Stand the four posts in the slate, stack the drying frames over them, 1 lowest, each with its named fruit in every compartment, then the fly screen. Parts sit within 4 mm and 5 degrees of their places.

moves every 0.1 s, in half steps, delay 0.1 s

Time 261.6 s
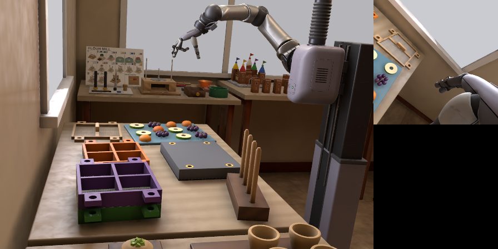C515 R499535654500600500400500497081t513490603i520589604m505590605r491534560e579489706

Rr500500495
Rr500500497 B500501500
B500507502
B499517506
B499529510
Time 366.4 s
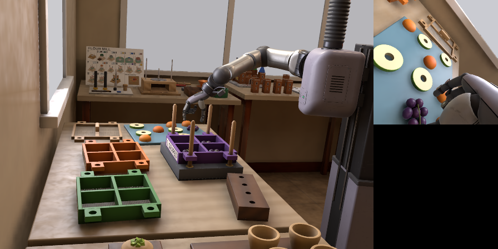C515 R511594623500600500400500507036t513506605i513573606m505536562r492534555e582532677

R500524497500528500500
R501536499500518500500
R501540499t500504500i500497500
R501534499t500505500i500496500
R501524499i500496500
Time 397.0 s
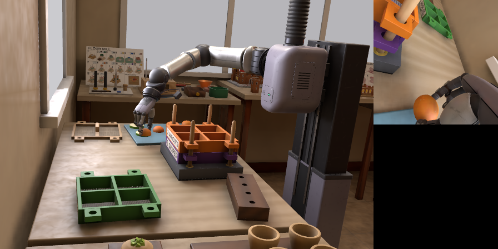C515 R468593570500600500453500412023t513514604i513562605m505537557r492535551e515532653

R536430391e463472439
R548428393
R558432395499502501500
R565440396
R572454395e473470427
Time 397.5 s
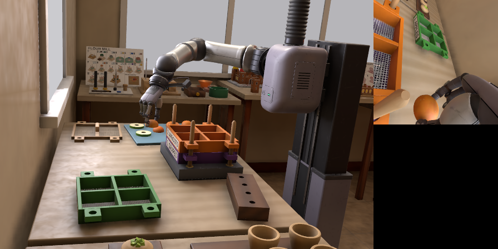C515 R477579548500600500452500412023t513514604i513562605m505537557r492535551e509525640

R581468396500502500500e475476423
R590482400e478482420
R600492408e482484419
R602498422e486490426
R599504439e490496436
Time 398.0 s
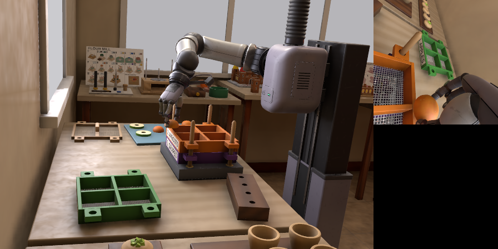C515 R495575529500600500451500413023t513514604i513562605m505537557r492535551e504521624

R581508458
R555512474
R530510488500502500500
hold
hold
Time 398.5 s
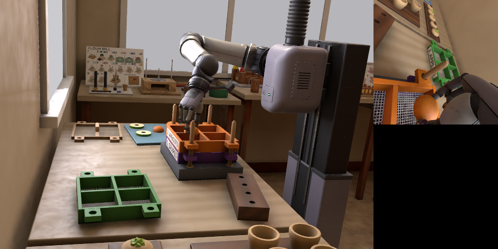C515 R506577523500600500451500413023t513514604i513562605m505537557r492535551e503522617

R501500499
R501500499
hold
Rt501505500
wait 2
R500500500
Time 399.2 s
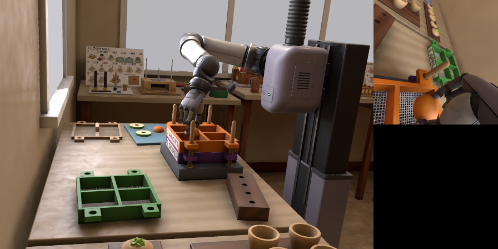C515 R506577523500600500451500413023t513514605i513562605m505537557r492535551e503522617

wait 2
R503506500
R503512500
R501526499
R501534499
R501540499
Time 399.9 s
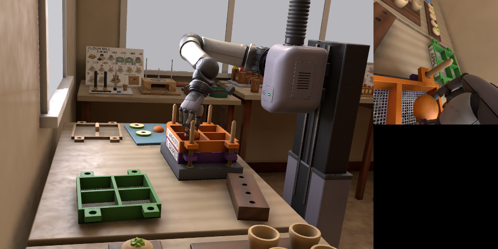C515 R506581523500600500451500413023t513514605i513562605m505537557r492535551e503523617

R500538500
R500530500
R500522500t501504499i500496499
Rt500501500i500499500
Rt500499500i500501500
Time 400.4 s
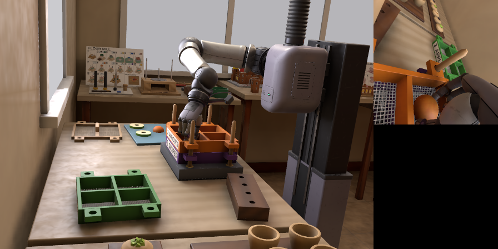C515 R506587523500600500451500413023t513514604i513562605m505537557r492535551e503526616

Rt499498500i500502500
Rt500497500i500503500
Rt500496500i500504500
Rt500496500i500506500m500500503r500499502
Rm500500504r500499503
Rm500500504r500499504
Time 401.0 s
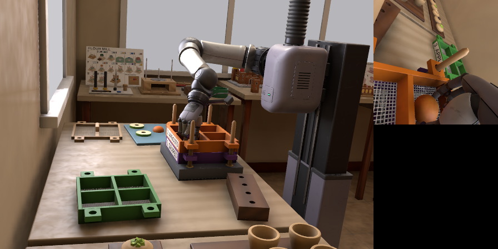C515 R506587523500600500451500413032t513509605i513569605m505536559r492534552e503526616

Rm500500503r500500503
hold
hold
R501492499
R501484499e500498506
R501466499
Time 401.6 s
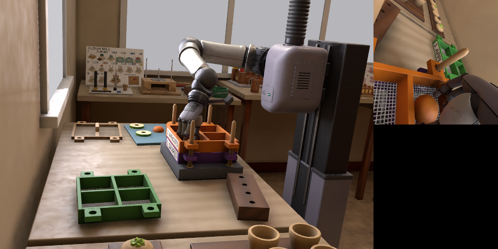C515 R506585523500600500451500413033t513508605i513570605m505536562r492534555e503526616

R503450500
R503428500
R501412499
R501402499e510452507
R501402499e510456507
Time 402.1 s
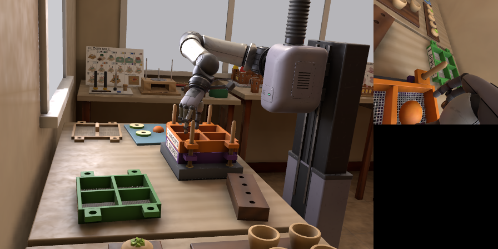C515 R506572523500600500450500413033t513508605i513570605m505536562r492534555e504518618

R501420499e508468506
R501442499
R503468500
hold
hold
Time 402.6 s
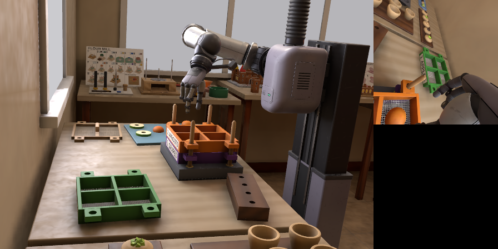C515 R506561523500600500451500413033t513508605i513570605m505536562r492534555e505514619

hold
R501500499
hold
B496500500
B486500500
B470500500
B456500499
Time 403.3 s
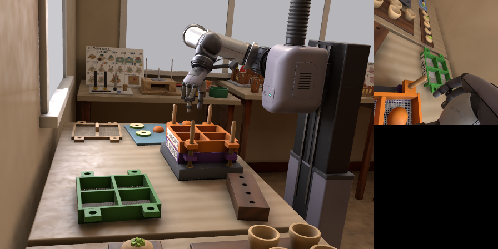C515 R510561524501600500451500413033t513508605i513570605m505536562r492534555e510513620

B445500499
B440500499
B439499499
B444499499
B453500499
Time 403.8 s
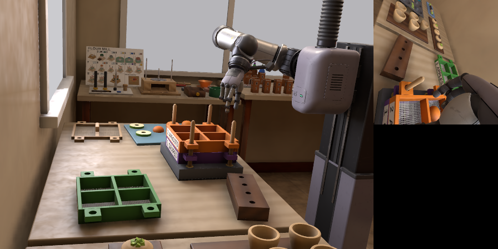C515 R540560532500600500450500413033t513508605i513570605m505536562r492534555e539514627

B466500500
B482500500
hold
hold
R494502497
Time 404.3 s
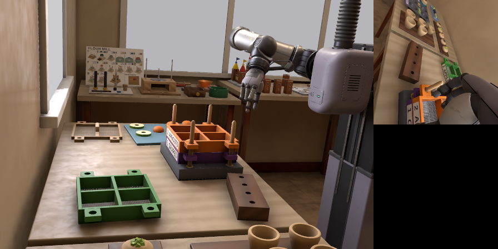C515 R548561534500600500450500413033t513508605i513570605m505536562r492534555e548514629

hold
hold
hold
hold
R499500501
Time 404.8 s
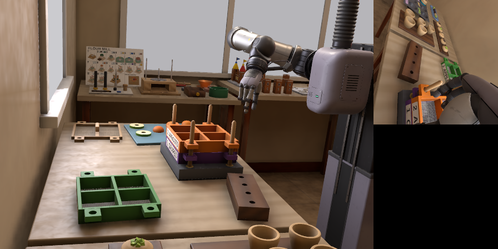C515 R549560534500600500450500413033t513508605i513570605m505536562r492534555e548514629

R495500513500498500500
R490502531500494500500t500498500i500503500
R478506561500488500500
R465510589500482500500e516526597
R456514611500478500500e526536617
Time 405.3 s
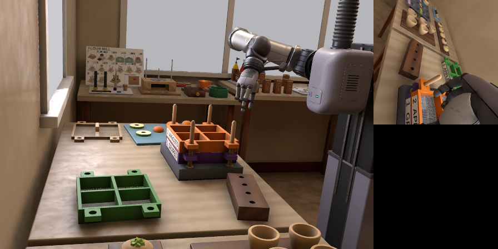C515 R545561542500600500455500411036t513506605i513573605m505536562r492534555e549515638

R451516621500476500500e537538623
R450518628500476500500e548542619
R450520628500474500500e556538614
R450522628500474500500e558540599
R448524627501474501500e559534584
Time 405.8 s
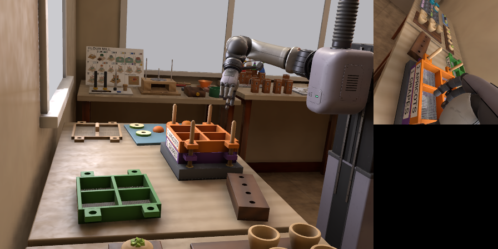C515 R535565567500600499471499404036t513506605i513573605m505536562r492534555e559523662

R448528627501474501500e559536576
R448532627501474501500
R450536625501474501500
R450538625503474500500
R451540624503474500500
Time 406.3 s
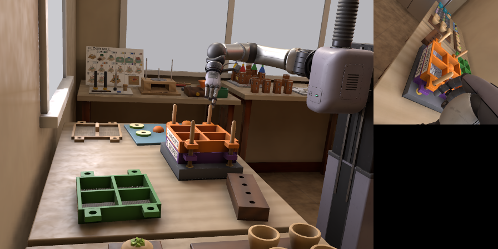C515 R524572594500600500488500401036t513506605i513573605m505536562r492534555e570529675

R450544623500476500500
R451546621500476500500
R451548621501476501500e511518506
R451550621501476501500e499522499
R453552620501476501500
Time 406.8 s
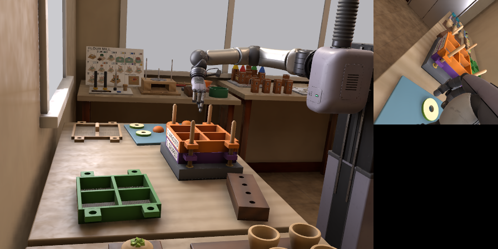C515 R513583622500600500507500400036t513506605i513573605m505536562r492534555e573533678

R453552614500476500500
R457548607501478501500
R467540585501482501500
R476528560501488501500
R487514533
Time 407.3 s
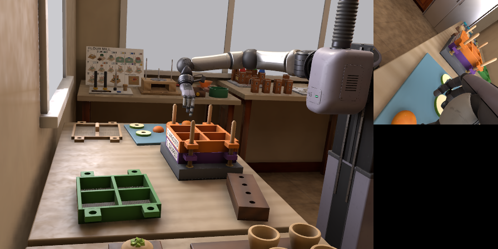C515 R505591640500600499520499402036t513506605i513573605m505536562r492534555e569536675

R495506515
R500500503501498501500
hold
hold
hold
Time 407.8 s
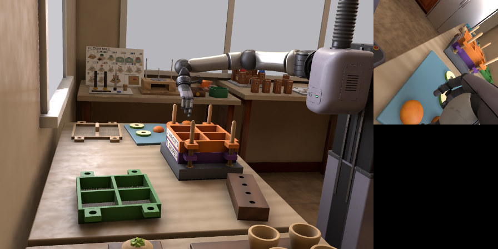C515 R504592641500600500521500402036t513506605i513573605m505536562r492534555e569536674

hold
hold
R500498497
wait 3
R501504499
R501512499
R501526499
R503538497
R503544497
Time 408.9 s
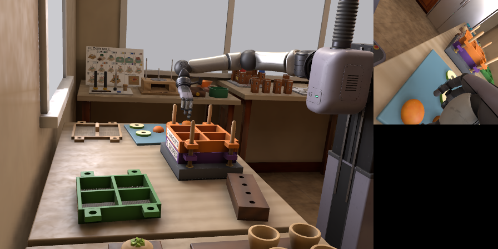C515 R504595641500600500521500402036t513506605i513573605m505536562r492534555e568537673

R503542497t500504500i500496500
R501532499500500500500t500505500i500495500
R503520497i500495500
R503510497t500504500i500495500
Rt500504500i500495500
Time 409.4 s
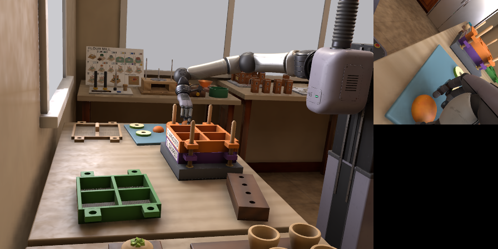C515 R505602641500600500521500402029t513511605i513568605m505536562r492534555e567539672

R501500499i500495500
Rt500504500i500495500
Rt499501500i500498500
Rt500504499i501495499m500500499r500500499
Rm500500497r500500497
Rt500506499i500495499
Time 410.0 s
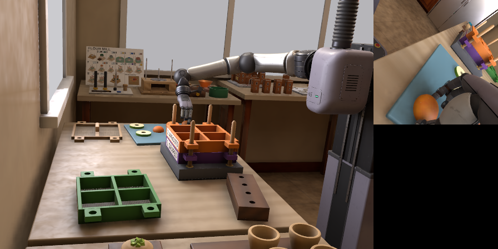C515 R505602641500600500521500402024t513513604i513563605m505536561r492534555e567539672

R500494497m500500497
R502486496m500500498r500501498
R501474486500502500500m500500498
R500460467500508500500
R500450438500514500500
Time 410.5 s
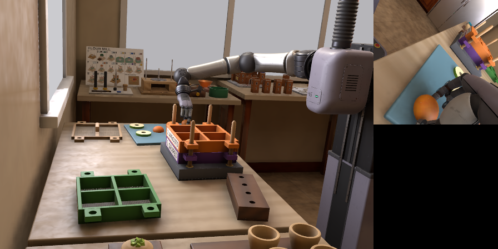C515 R504600640500600500521500402023t513514604i512563605m505536557r492535551e567538673

R497442408500520500500e501488501
R498440385500524500500
R495438371500526500500
R497438367500528500500
R497438364500528500500
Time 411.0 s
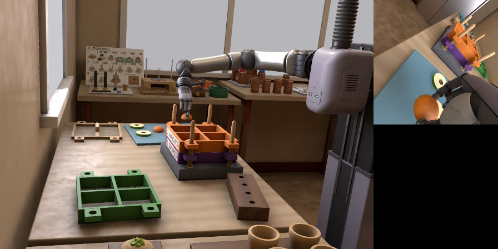C515 R503589620500600500506500400023t513514604i512563605m505536557r492535551e566535671

R497438364500530500500
R497438364500528500500e466476460
R497438364497528500500e460478450
R497440364497528500500e458476443
R496438365499530501500e457466433
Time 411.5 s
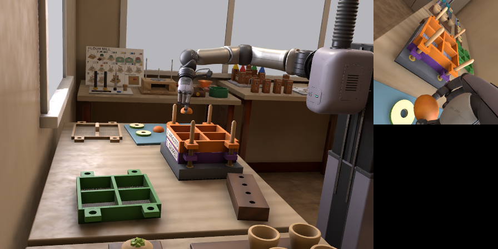C515 R502577593500600500486501401023t513514604i512563605m505536557r492535551e558530663

R497438364500530500500e459460426
R498442365500530500500e461458419
R497446367500528500500e464458411
R497470370499528501500e468468410
R497500375499526501500e471482407
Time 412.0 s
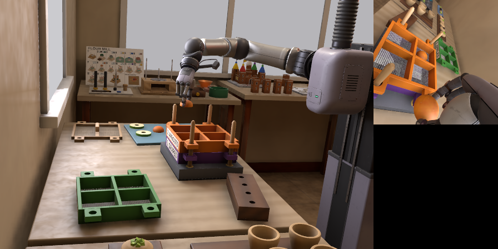C515 R501565566501600500466501406023t513514604i512563605m505536557r492535551e550521646

R497536388499524501500
R498562404500522500500
R500568426500516500500
R502558452
R503536473499506501500
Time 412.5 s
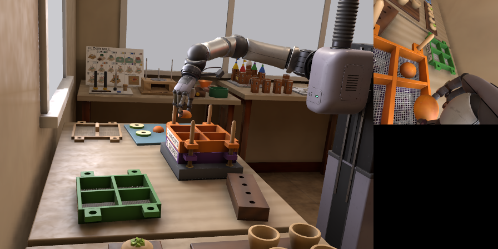C515 R500574545501600500452501412023t513514604i512563605m505536557r492535551e546522630

R503518489
hold
hold
hold
hold
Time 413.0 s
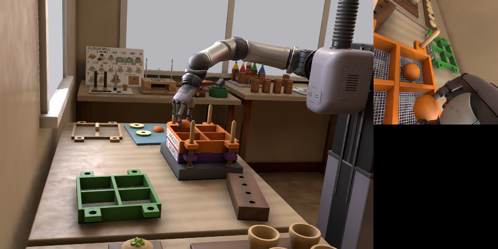C515 R501577543500600500450500413023t513514604i512563605m505536557r492535551e546523629

R501504499
R501512499
R503524500
R503534500
R503538500e497526500
R503538500e497522497
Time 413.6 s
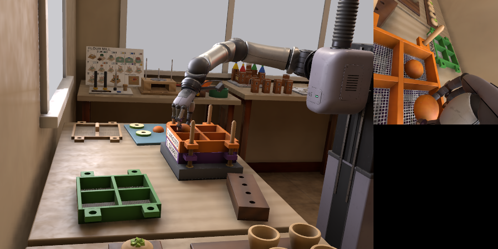C515 R501582543500600500450500413023t513514604i512563605m505536557r492535551e546525629

R503530500e497518497
R501518499t501503500i501497500e500510500
Rt500501500i500499500
Rt500499500i500501500
R503500500t500498500i500502500
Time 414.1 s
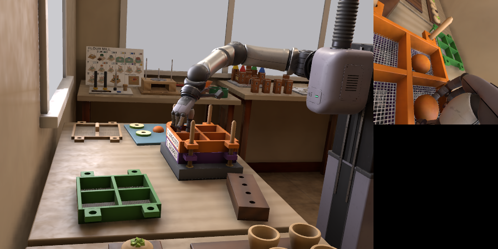C515 R500587543500600500450500413024t513514604i512564605m505536557r492535551e546528628

Rt500497500i500503500
Rt500495500i500504500
Rt500496500i500504500m500500502r500500501
Ri500503500m500500503r500499503
Ri500502500m500500504r500499504
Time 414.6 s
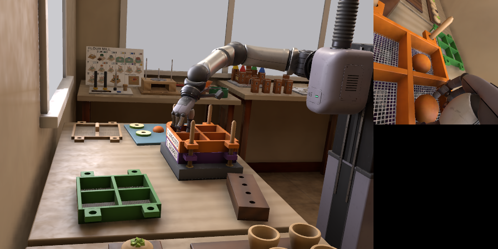C515 R501587544500600500450500413031t513509604i512569605m505536559r492535552e546528629

Rm500500503
Rm500500502
Rr500500501
Rm500500501
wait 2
R503490497
R501478499
R503454500
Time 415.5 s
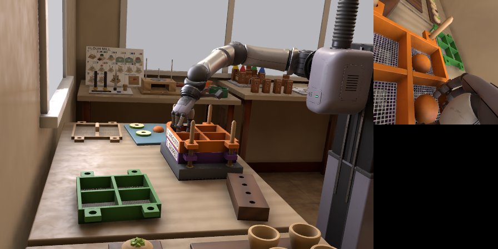C515 R501586543500600500450500413032t513508604i512570605m505536562r492534555e546527629

R501430504t500497500i500504500
R499408520
R497398541e511460539
R493398569501498501500e515466557
R491404593e520472572
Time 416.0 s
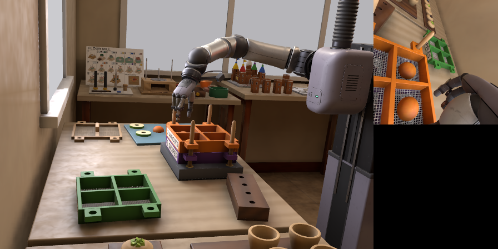C515 R500569549500600500450500413037t513506604i512573605m505536562r492534555e547520634

R487426610e525482583
R487452618e528496586
R486490624
R485522625501498499500
R485548625
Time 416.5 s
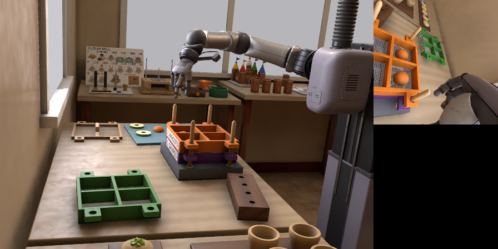C515 R497561573500600500451500413037t513506604i512573605m505536562r492534555e553519652

R485560625
R485564625500498500500e535544568
R485566625
R485566625
R485566625
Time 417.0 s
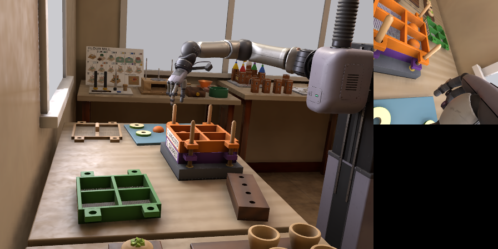C515 R493575602500600500452500412037t513506604i512573605m505536562r492534555e561527666

R486566624
R486566624500498500500
R487564621
R487560613e519532518
R489548592
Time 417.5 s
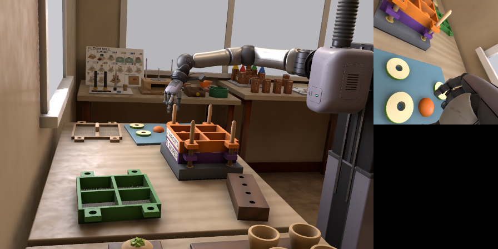C515 R490587624500600499453500412037t513506604i512573605m505536562r492534555e567533672

R493534566
R497518535
R499506514
hold
hold
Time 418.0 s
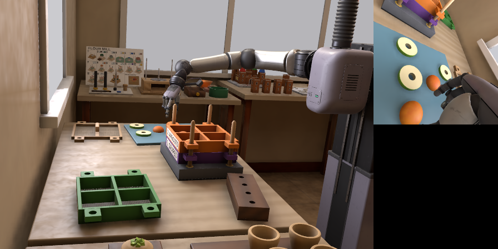C515 R489592633500600500453500412037t513506604i512573605m505536562r492534555e568535673

hold
R501504499
R500512497
R502528496
R502538496
R503544497
R501542499t500506500i500495500
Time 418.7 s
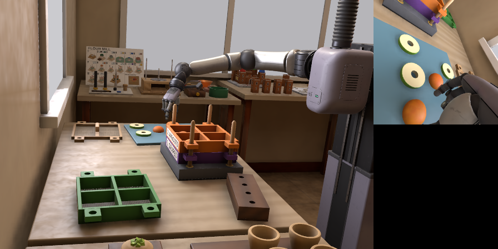C515 R489597633500600500453500412037t513506604i512573605m505536562r492534555e567537672

R501532499i500494500
R501522499i500494500
Rt500505500i500495500
Ri500495500
Rt500503500i500495500
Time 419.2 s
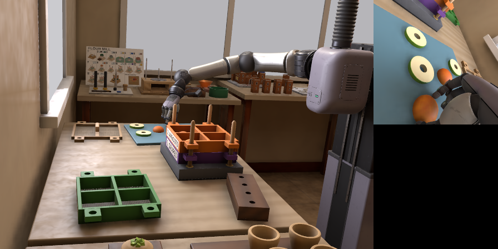C515 R489602633500600500453500412026t513512604i512566605m505536562r492534555e566538672

Rt500504500i500495500
Rt500503500i501497500
Rt500504500i501496500m500500498r500500498
Rt500506499i501495499m500500497
Rr500500497
R501496499i500495499m500500497
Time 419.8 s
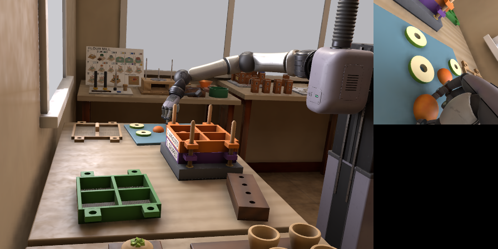C515 R489602633500600500453500412023t513515604i513563605m505536559r492534553e566538672

R501488499r500500498
R502474493m500500498r500501498
R499458484
R497446462
R494444432
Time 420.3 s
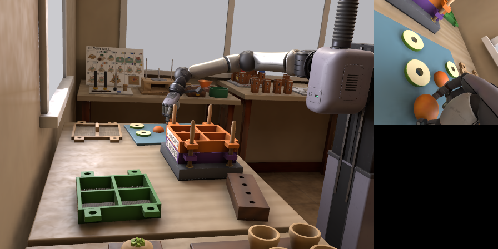C515 R488597631500600500453500412022t513515604i512563605m505536557r492535551e566536672

R498444401
R502446378e472480469
R514448368e470482468
R524448364501502501500
R532448364
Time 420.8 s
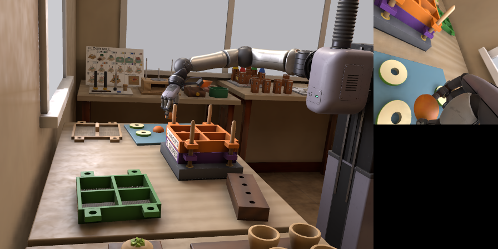C515 R490585605500600500453500412022t512515604i512563605m505536557r492535551e561532666

R541448367
R546448367
R551448369e473470456
R555448371499502499500
R558448374
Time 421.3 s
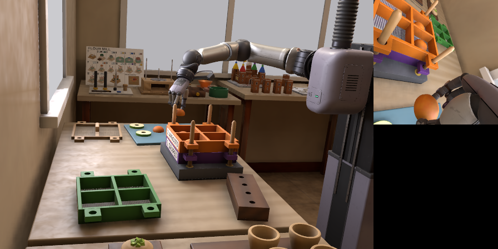C515 R498576581500600501452501412022t512515604i512563605m505536557r492535551e556525658

R563450377
R571452380e480460443
R578466387e482468446
R583488399500502500500e485474448
R578516417e486484453
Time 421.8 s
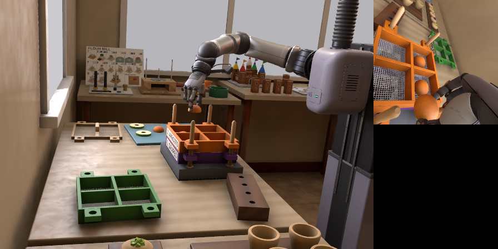C515 R512568557500600500452501413022t512515604i512563605m505536557r492535551e551517646

R565542438e487496460
R546550458e490508474
R526544478e492514486
R513530491
hold
